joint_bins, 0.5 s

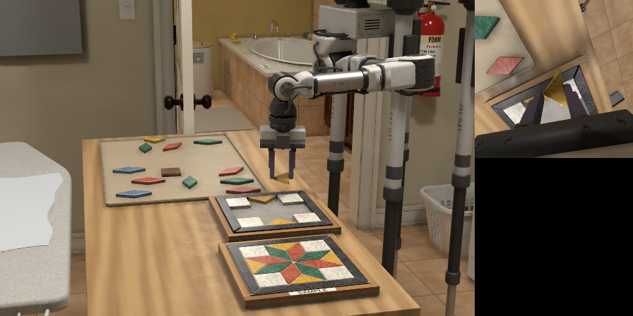R joints -98 97 90 113 84 87 103, 583 303 76, 1 0 -100, -89 45 -1, 36. Torso joints 653. Base. Camera 1436 1832 655, -41 -86 -29, -90 43 0

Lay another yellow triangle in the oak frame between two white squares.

130 122 138 76 133 125 137 71 128 128 128 128
